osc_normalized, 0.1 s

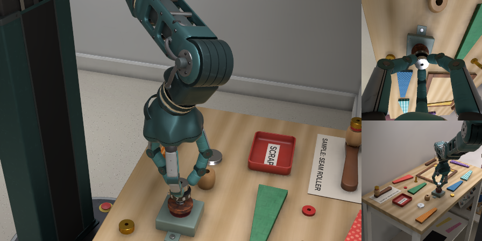R 484 -278 90, 11 -1 -99, 99 -12 11, 24, tips 0 -20 153, 18 10 153, -18 10 153. Base. Camera 853 -910 707, -42 72 -56, 86 51 0

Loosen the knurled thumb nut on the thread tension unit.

[0.000, 0.000, 0.000, 0.000, 0.000, 0.000, 0.72, 0.000, 0.074, -0.066, -0.081, -0.045, -0.105, 0.081, -0.045, -0.105, 0.000, 0.000, 0.000]
